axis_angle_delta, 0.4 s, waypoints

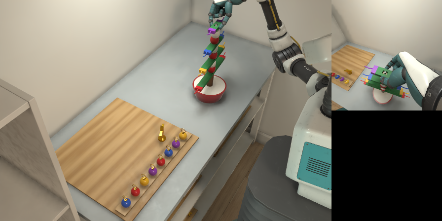R 539 -365 369, -1 53 -85, 100 3 1, 13, tips 16 27 124, 15 64 125, 7 45 63, -11 43 56, -22 42 50. Base. Camera 71 757 1074, 38 -60 -70, -85 -53 0

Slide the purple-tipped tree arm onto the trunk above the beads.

position: 0.0 0.0 -0.6; rotation: 0.02 -0.43 0.90 1.9; gripper: 0.0; thumb: -0.1 0.7 -0.1; index: 0.1 -0.7 -0.1; middle: 0.0 -0.1 0.0; ring: 0.1 0.0 0.0; little: 0.0 0.0 0.0
base: 0.0 0.0 0.0
